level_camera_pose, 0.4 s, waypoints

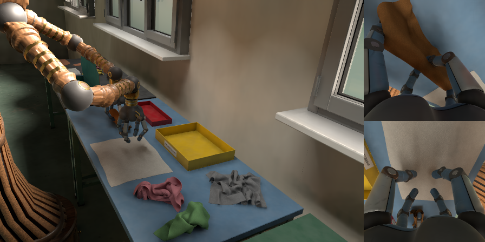R -217 719 1408, 0 100 0, -96 0 28, 60, tips 0 -40 179, 40 0 179, 0 40 179, -39 0 179. L -357 758 1723, 0 100 0, 88 0 47, 14, tips 0 16 176, 119 0 176, 0 -18 176, -119 0 176. Base. Camera 808, 2 40 92, 100 -6 0
R446680602500600500404500528060t500500500i500500500m500500500r500500500 L411689681500600500588500547014t500500500i500500500m500500500r500500500 B500500500

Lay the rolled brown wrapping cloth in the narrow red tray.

Rm500500501 L413687683500600500588500547000t500492495i498501501m500516491r503500502
